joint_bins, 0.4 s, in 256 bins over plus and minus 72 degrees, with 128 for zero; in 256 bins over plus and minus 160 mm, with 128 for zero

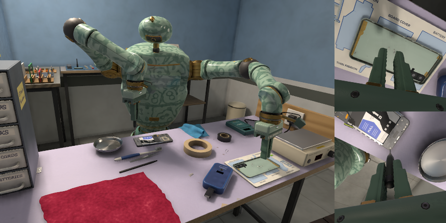R joints 148 21 -125 111 -81 75 166, 494 -90 106, 1 -1 -100, 90 -43 1, 11. L joints 125 38 -121 58 -97 86 25, 699 377 54, 11 3 -99, 57 -82 4, 12. Torso joints 140. Base. Camera 1282 -34 419, -94 9 -34, 8 100 5

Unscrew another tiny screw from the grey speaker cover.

126 128 127 128 127 126 129 0 128 128 128 128 128 128 128 28 128 128 128 128
